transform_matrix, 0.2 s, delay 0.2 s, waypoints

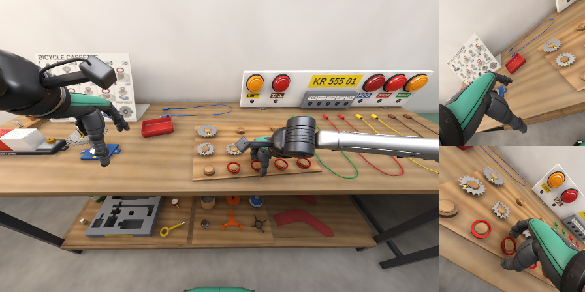R 474 -127 909, 0 -1 -100, 100 8 0, 60, tips 15 9 125, 24 84 126, 6 85 126, -10 40 66, -21 39 60. L 413 241 1057, 2 1 -100, -98 -17 -2, 96, tips 15 12 123, 24 -105 124, 6 -106 125, -10 -40 66, -22 -39 60. Base. Head 0 33. Camera 157 0 1273, 74 0 -67, 0 -100 0
right matrix: -0.082 0.997 0.004 0.474 0.997 0.082 -0.009 -0.127 -0.010 0.003 -1.000 0.909; gripper: 0.060; thumb: 0.015 0.009 0.125; index: 0.024 0.084 0.126; middle: 0.006 0.085 0.126; ring: -0.010 0.040 0.066; little: -0.021 0.039 0.060
left matrix: 0.172 -0.985 0.019 0.413 -0.985 -0.172 0.014 0.241 -0.010 -0.022 -1.000 1.057; gripper: 0.096; thumb: 0.015 0.012 0.123; index: 0.024 -0.105 0.124; middle: 0.006 -0.106 0.125; ring: -0.010 -0.040 0.066; little: -0.022 -0.039 0.060
base: 0.000 0.000 0.000
head: 0.001 0.574

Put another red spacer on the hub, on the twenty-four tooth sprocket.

right matrix: -0.092 0.996 0.012 0.474 0.996 0.092 -0.005 -0.127 -0.006 0.011 -1.000 0.909; thumb: 0.015 0.010 0.125; middle: 0.006 0.083 0.126; ring: -0.010 0.039 0.066; little: -0.022 0.039 0.060
left matrix: 0.172 -0.985 0.020 0.413 -0.985 -0.172 0.017 0.241 -0.013 -0.023 -1.000 1.058; index: 0.024 -0.106 0.124; middle: 0.007 -0.106 0.125; little: -0.021 -0.039 0.060
